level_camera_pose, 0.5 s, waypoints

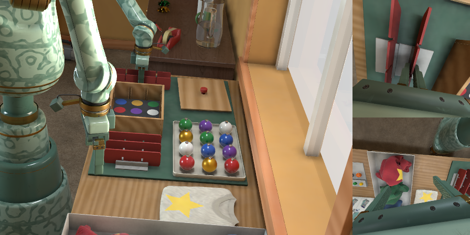R -128 747 1060, 0 100 0, -29 0 96, 110. L -50 964 1887, -1 100 0, 1 0 -100, 11. Base. Camera 1768, 5 51 86, 100 -9 0
R468687515500600500471500596110 L488741722499600500501500400011 B500500500

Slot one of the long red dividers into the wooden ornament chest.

L487739722499600500501500400000
